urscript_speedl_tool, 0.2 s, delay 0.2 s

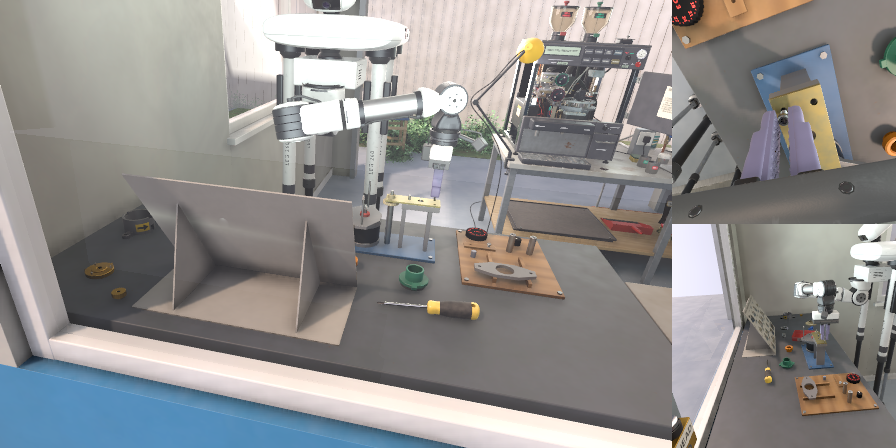R 263 354 961, 0 100 0, -30 0 -95, 10. Base. Camera 517, 2 43 90, 100 -4 0

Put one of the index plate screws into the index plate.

speedl(in_tool([-0.003, -0.002, 0.020, 0.00, 0.00, 0.00]), a=5)
rq_move(255)
set_base([0.000, 0.000, 0.00])
